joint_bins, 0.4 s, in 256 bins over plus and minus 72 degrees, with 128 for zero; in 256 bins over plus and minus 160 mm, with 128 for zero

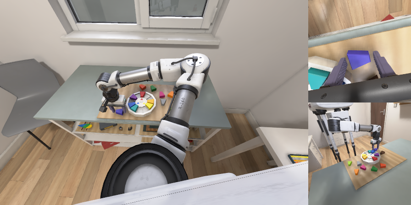R joints 41 105 -97 123 -81 75 92, 622 140 34, 0 1 -100, 20 98 1, 58. Torso joints 500. Camera 244 -12 555, 61 -10 -79, -16 -99 0

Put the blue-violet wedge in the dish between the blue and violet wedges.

128 128 128 128 128 128 128 86 128
